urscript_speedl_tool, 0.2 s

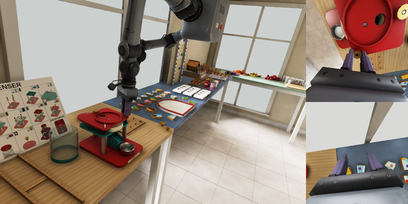R -163 352 1431, -46 84 30, 49 -4 87, 57. L -82 376 836, 0 100 -2, -55 1 83, 24. Base. Camera 550, 4 35 94, 99 -12 0

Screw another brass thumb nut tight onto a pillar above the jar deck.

speedl(in_tool([0.000, 0.000, 0.000, 0.00, 0.00, 0.00]), a=5) # right
rq_move(100) # right
speedl(in_tool([-0.002, -0.004, 0.000, -0.02, 0.02, 2.05]), a=5) # left
rq_move(217) # left
set_base([0.000, 0.000, 0.00])
